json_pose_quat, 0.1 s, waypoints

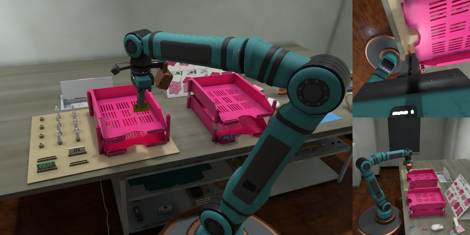R 395 179 218, 0 2 -100, 99 -12 -1, 4. Camera -483 514 734, 75 -41 -52, -46 -89 4
{"arm": {"position": [0.395, 0.179, 0.218], "rotation": [0.007, -0.750, -0.662, -0.003], "gripper": 0.004}}

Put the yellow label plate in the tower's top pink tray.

{"arm": {"position": [0.369, 0.084, 0.219], "rotation": [0.001, -0.748, -0.664, 0.001], "gripper": 0.000}}
